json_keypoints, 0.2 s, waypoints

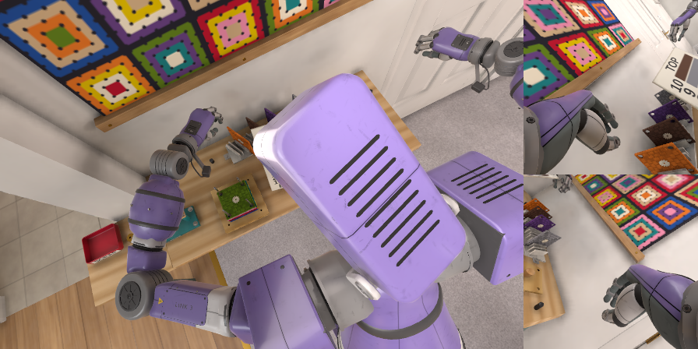R 530 -478 199, 64 1 -77, 62 58 52, 12, tips 15 33 125, 24 61 125, 7 60 125, -10 40 66. L 589 182 232, 40 -26 -88, -60 65 -47, 14, tips 15 -31 124, 24 -60 125, 6 -60 125, -10 -40 66. Base. Camera 108 122 926, 37 0 -93, -40 -90 -16
{"right": {"points": [453.3, -478.8, 290.8, 520.2, -487.4, 190.3, 540.1, -468.9, 207.0], "thumb": [14.6, 33.4, 124.6], "index": [24.0, 60.6, 125.4], "middle": [6.6, 60.0, 125.2], "ring": [-9.9, 40.2, 66.1]}, "left": {"points": [540.6, 212.8, 337.6, 578.7, 192.8, 224.4, 598.9, 170.8, 240.0], "thumb": [15.3, -31.2, 124.3], "index": [23.7, -59.8, 125.3], "middle": [5.8, -60.1, 125.4], "ring": [-10.1, -40.3, 65.9]}, "base": [0.0, 0.0, 0.000]}

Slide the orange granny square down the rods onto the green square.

{"right": {"points": [453.2, -478.9, 290.8, 520.1, -487.4, 190.3, 540.1, -468.8, 207.1], "thumb": [14.7, 34.1, 124.6], "index": [23.9, 60.1, 125.4], "middle": [6.6, 60.1, 125.2], "ring": [-9.9, 40.3, 65.5]}, "left": {"points": [557.0, 199.9, 328.0, 584.7, 180.8, 211.9, 601.7, 159.8, 223.1], "thumb": [15.3, -35.2, 123.3], "index": [23.7, -57.8, 124.3], "middle": [5.8, -58.1, 124.4], "ring": [-10.1, -40.3, 64.9]}, "base": [0.0, -0.1, 0.000]}
